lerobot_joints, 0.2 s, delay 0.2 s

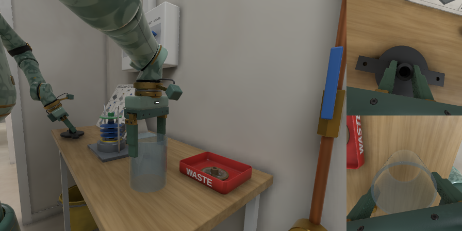R joints 42 53 -63 103 88 -97 -36, 397 -293 104, 0 0 -100, -94 -34 -1, 95. L joints 54 63 -114 116 12 -60 -61, 332 302 39, 52 -1 -85, -1 -100 1, 27. Torso joints 447. Base. Camera 177 -655 240, 63 77 -14, 78 -63 3
{"right_j1.pos": 41.6, "right_j2.pos": 53.0, "right_j3.pos": -62.9, "right_j4.pos": 102.8, "right_j5.pos": 87.5, "right_j6.pos": -96.6, "right_j7.pos": -35.7, "right_grip.pos": 86, "left_j1.pos": 53.6, "left_j2.pos": 62.8, "left_j3.pos": -114.5, "left_j4.pos": 116.3, "left_j5.pos": 12.2, "left_j6.pos": -60.1, "left_j7.pos": -60.6, "left_grip.pos": 25, "t1.pos": 446.7, "forward.pos": 0.0, "left.pos": 0.0, "turn_left.pos": 0.0}

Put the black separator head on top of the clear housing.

{"right_j1.pos": 51.1, "right_j2.pos": 57.8, "right_j3.pos": -62.4, "right_j4.pos": 112.2, "right_j5.pos": 101.8, "right_j6.pos": -108.4, "right_j7.pos": -26.3, "right_grip.pos": 78, "left_j1.pos": 62.4, "left_j2.pos": 65.9, "left_j3.pos": -111.4, "left_j4.pos": 127.3, "left_j5.pos": 28.1, "left_j6.pos": -68.5, "left_j7.pos": -67.5, "left_grip.pos": 0, "t1.pos": 446.9, "forward.pos": 0.0, "left.pos": -0.1, "turn_left.pos": 0.0}
